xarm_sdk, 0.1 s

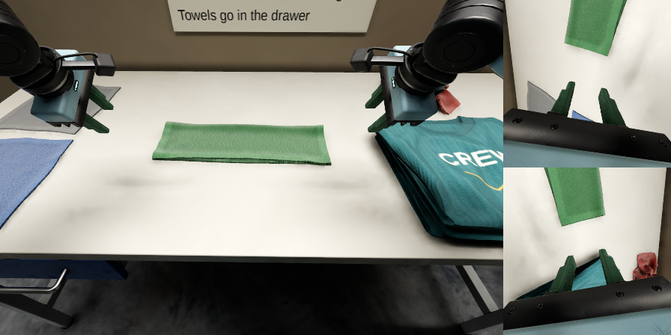R 615 -237 957, 50 0 -87, 87 -1 50, 41. L 623 295 948, 50 -1 -87, -87 2 -50, 41. Base. Head 0 46. Camera 223 0 1217, 70 0 -72, 0 -100 0
right.set_servo_cartesian([614.8, -237.3, 957.2, 150.2, -0.3, 89.3])
right.set_gripper_position(314)
left.set_servo_cartesian([623.4, 295.0, 948.5, -150.3, 0.1, -91.5])
left.set_gripper_position(315)
base.move(0.0, 0.0, 0.0)
head.move(0.0, 45.9)

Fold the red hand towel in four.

right.set_servo_cartesian([614.8, -237.3, 957.1, 150.3, -0.4, 89.3])
left.set_servo_cartesian([623.4, 294.9, 948.3, -150.3, 0.1, -91.5])
base.move(1.6, -3.7, 0.0)
